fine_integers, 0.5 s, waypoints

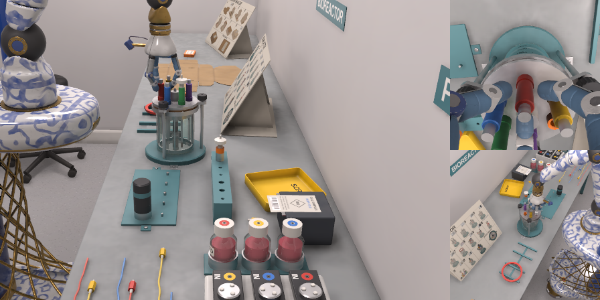R 397 133 219, 0 -1 -100, 46 89 -1, 29, tips 0 -23 147, 20 11 147, -20 11 146. Base. Camera 702 -1297 668, -7 91 -41, 100 9 3
39739,13309,21900,7471,30505,-126,2939,0,-2260,14669,1961,1117,14668,-1993,1130,14627,0,0,0

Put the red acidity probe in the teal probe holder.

39729,13312,21927,7470,30506,-120,1658,0,-1516,14673,1266,749,14679,-1459,857,14634,6,6,0
